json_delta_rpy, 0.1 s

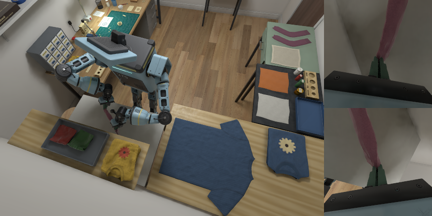R 341 -144 187, 45 -24 -86, 72 -48 51, 3. L 461 42 188, 40 -32 -86, -74 44 -51, 3. Base. Camera 674 636 1382, -39 -24 -89, -41 91 -7

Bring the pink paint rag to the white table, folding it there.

{"right": {"position": {"x": 5.8, "y": 1.3, "z": -8.2}, "rotation": {"roll": -0.1, "pitch": -0.8, "yaw": -0.6}, "grip": 0.05}, "left": {"position": {"x": 8.3, "y": 0.7, "z": -9.2}, "rotation": {"roll": -0.6, "pitch": -0.9, "yaw": -0.4}, "grip": 0.05}}
